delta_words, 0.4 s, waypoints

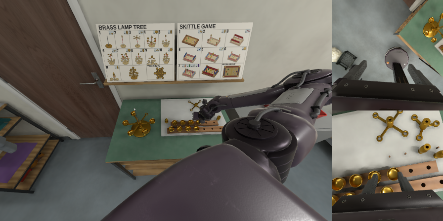R 233 666 472, 2 91 41, 100 1 -6, 52. L -408 249 60, 0 100 0, 78 0 62, 110. Base. Head -39 50. Camera 752, 0 77 64, 100 0 0

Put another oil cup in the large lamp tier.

R right 19 down 5 away 5 cw 1 L right 0 B500500500
